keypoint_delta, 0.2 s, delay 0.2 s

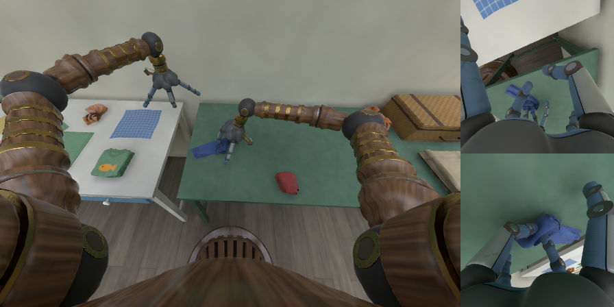R -29 714 536, -37 93 -2, -93 -37 -5, 7, tips 0 -12 178, 117 0 177, 1 15 179, -117 0 177. L -318 559 719, 0 100 0, -34 0 94, 36, tips 0 28 179, 146 0 157, 0 -28 179, -146 0 157. Base. Head 0 56. Camera 1547, 0 83 55, 100 0 0

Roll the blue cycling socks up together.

R463478497553507504564522504t500507496i499500501m499486493r501500500 L500500500498500504501500496t500500500i499500500m500500500r500500500 B500500500
